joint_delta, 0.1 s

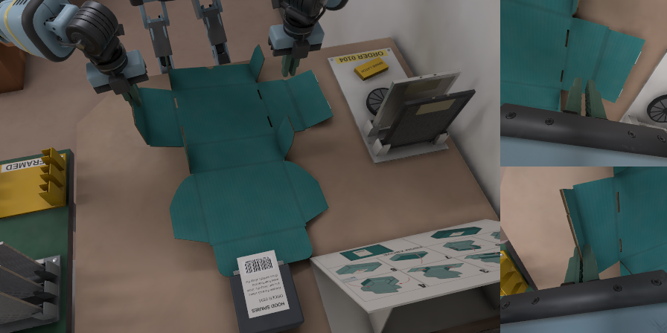R joints 116 43 -78 98 90 -95 57, 540 -208 137, 1 10 -100, 5 99 10, 2. L joints 115 34 -77 90 88 -97 54, 558 163 135, -1 -7 -100, 5 100 -7, 8. Torso joints 360. Base. Camera 1147 -126 799, -47 15 -87, 31 95 0

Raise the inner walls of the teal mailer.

R474541505513494531474498 L488569489510503528441532 T497 B500500500
